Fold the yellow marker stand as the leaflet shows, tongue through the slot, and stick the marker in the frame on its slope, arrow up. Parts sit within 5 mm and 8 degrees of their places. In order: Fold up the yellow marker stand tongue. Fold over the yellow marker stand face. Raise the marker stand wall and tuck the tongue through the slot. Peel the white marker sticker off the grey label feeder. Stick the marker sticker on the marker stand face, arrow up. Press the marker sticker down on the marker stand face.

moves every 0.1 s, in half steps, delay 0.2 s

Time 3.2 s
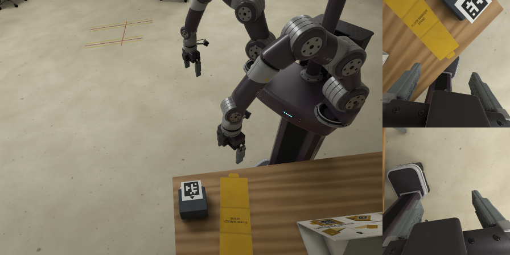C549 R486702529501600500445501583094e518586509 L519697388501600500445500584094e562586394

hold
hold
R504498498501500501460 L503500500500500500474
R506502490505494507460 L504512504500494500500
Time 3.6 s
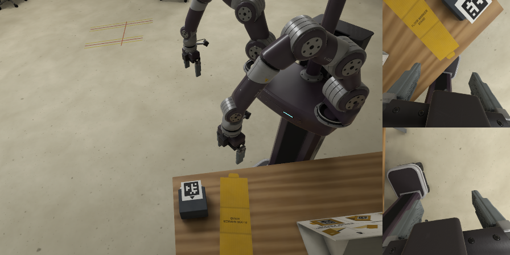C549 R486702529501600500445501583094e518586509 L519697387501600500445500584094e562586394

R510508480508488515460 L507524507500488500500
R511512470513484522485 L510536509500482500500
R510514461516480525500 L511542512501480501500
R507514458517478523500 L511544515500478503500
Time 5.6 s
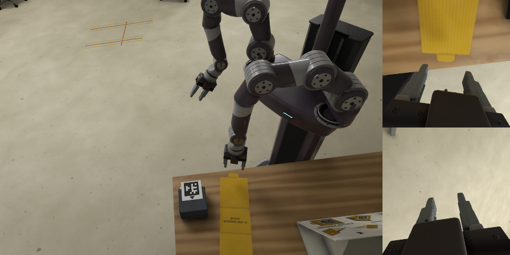C549 R487717491443582489418443497043e514600499 L528749403500600500403500523068e542621402

R518516449488464511500 L504524501500488503500
R522516448487466512500 L503512500500492500500
R527516446485468514500
R534518444482468514500
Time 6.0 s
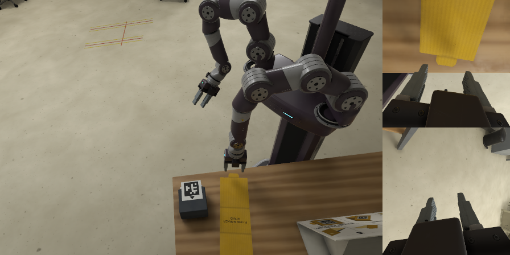C549 R490721480443576468426436480043e512608503 L528756404500600500401500511068e540629403

R539518441480470514500
R545518441477472514500
R550518440475474516500
R559520437474476517500
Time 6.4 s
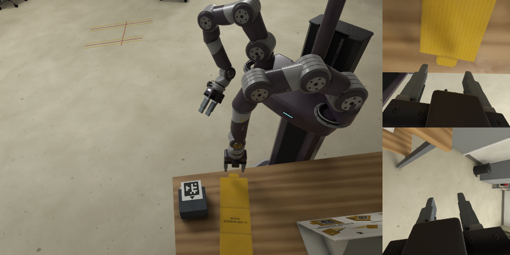C549 R497725467445564446439425474043e511621509 L528756404500600500401500511068e540630403

R567522434473480519500
R574522432473486519500
R578522430473488516500
R570518439478482513500
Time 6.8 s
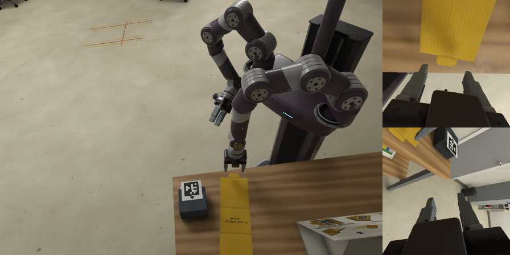C549 R508729455449547428451415480043e513641515 L528756404500600500401500511068e540630403

R559514451484474509500
R551512460486466506500
R547512465489464503500
R545514465492462503500
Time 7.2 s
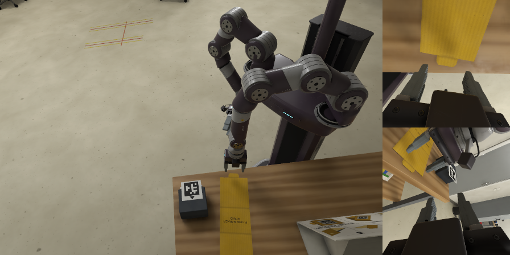C549 R525734440458526413464407490043e521661518 L528756404500600500401500511068e540630403

R545512465492462503500
R543510466490464502500
R542508471492462501500
R537508474494462500500
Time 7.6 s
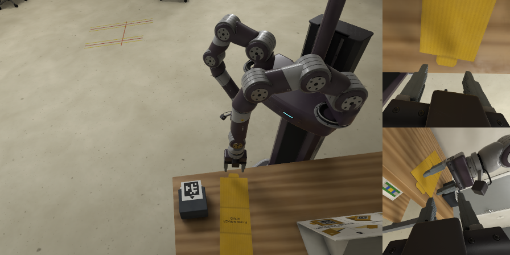C549 R533736434480519404469406488043e514667508 L528756404500600500401500511068e540630403

R531508477496464502500
R531506480496462502500
R530506481496462499500
R529508480497462500500
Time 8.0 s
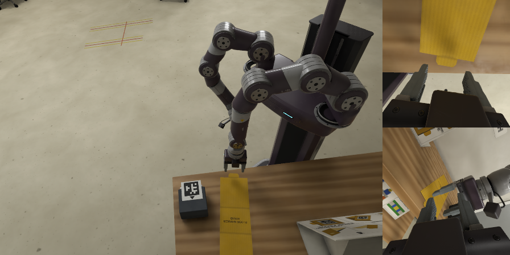C549 R542739428512513402474405484043e507669492 L528756404500600500401500511068e540630403

R529508480497464500500
R523506483499470499500
R519504488500478500500
R511502494499488501500
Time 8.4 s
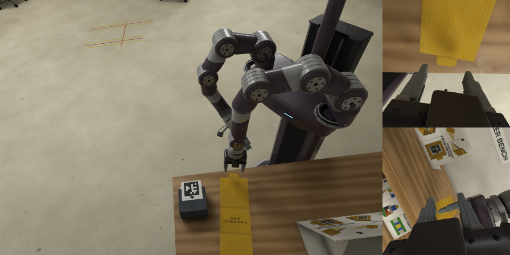C549 R547740424537510408478405480043e503669476 L528756404500600500401500511068e540630403

R504500498
hold
hold
hold
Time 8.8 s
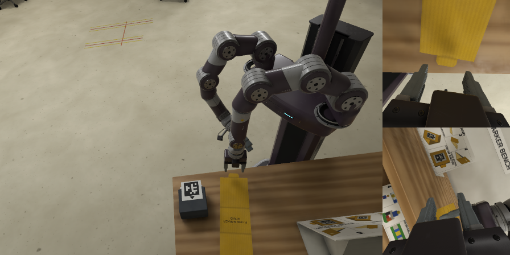C549 R549741422546510412480404479043e503670471 L528756404500600500401500511068e540630403

hold
R504498498 L504498498
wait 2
L503498500
hold
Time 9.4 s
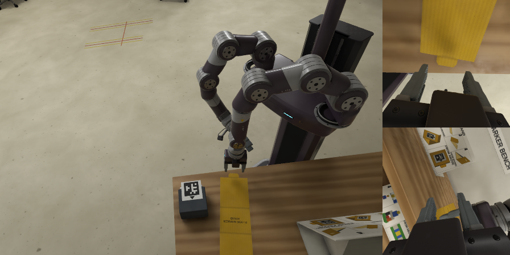C549 R549741422546510412480404479043e503670471 L528756404500600500401500511068e540629403

hold
R500498503500502500500 L500498503500502500500 B500500503
R498498506500504500500 L493498507500504500500 B499500508
R495498506500506500500 L491498510501506501500 B498500513
R495500509500506500500 L491498513500506503500 B498500516
R494500510500506500500 L488498513499506501500 B498500516
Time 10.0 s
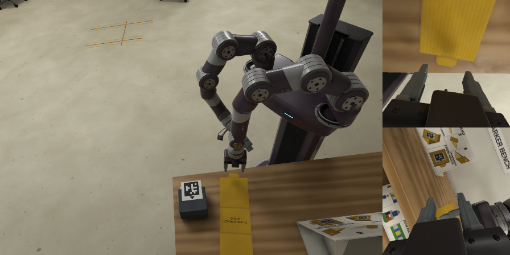C549 R549741422546510412480404479043e503670471 L528756404500600500401500511068e540630404

R493498507501506501500 L488498513500506500500 B498500515
R496498504 L492498509 B498500512
R499500501500502500500 L497498503500502500500 B499500506
R500500500
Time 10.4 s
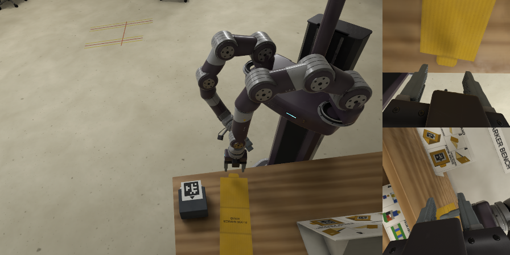C549 R550741422546510412480404478043e502670472 L528756404500600500401500511068e543630404

hold
hold
R503498500
hold
